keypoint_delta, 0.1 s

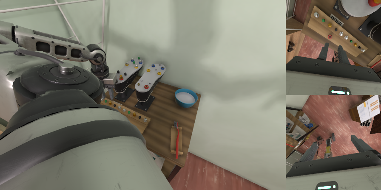R 431 267 -130, 0 100 0, 53 0 -85, 110. L -169 396 402, 0 100 0, 99 0 -13, 31. Base. Head 58 44. Camera 530, 0 69 72, 100 0 0

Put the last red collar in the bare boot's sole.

R500500500 L486545498500500500500500500 B500500500
